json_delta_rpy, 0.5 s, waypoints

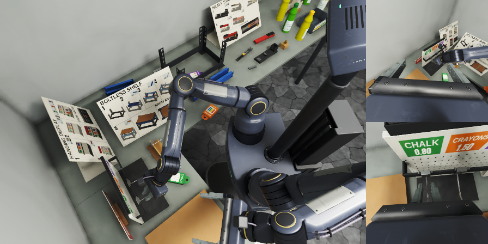R 565 139 175, 51 28 -81, 47 -88 0, 20. L 357 279 477, 83 -25 -50, -29 -96 0, 110. Base. Camera 392 352 1149, -1 -50 -87, -100 8 -3

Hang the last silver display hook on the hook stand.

{"right": {"position": {"x": -26.2, "y": -89.8, "z": 26.6}, "rotation": {"roll": -0.2, "pitch": -0.3, "yaw": 0.5}, "grip": 0.23}, "left": {"position": {"x": 0.1, "y": -0.4, "z": 0.0}, "rotation": {"roll": 0.1, "pitch": 0.0, "yaw": 0.0}}, "base": {"forward": 0.1, "left": 0.0, "turn_left": 0.0}}
